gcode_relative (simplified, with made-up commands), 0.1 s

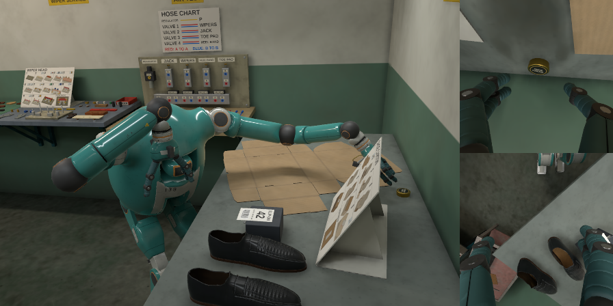R 401 -180 222, 0 0 -100, 0 100 0, 126, tips 0 -75 146, 12 74 147, -12 74 147. L 674 620 73, 65 28 -71, -48 87 -10, 82, tips 0 51 146, 12 -47 147, -12 -47 147. Base. Camera 1366 -659 735, -74 55 -37, 61 79 -6

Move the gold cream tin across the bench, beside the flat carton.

T2 G91 G1 X7.6 Y5.2 Z-5.3 A0.0 B0.0 C0.0 S76.4
T2 M100 (thumb) 0.0 -3.4 0.1
T2 M100 (index) 0.0 3.5 0.0
T2 M100 (middle) 0.0 3.5 0.0
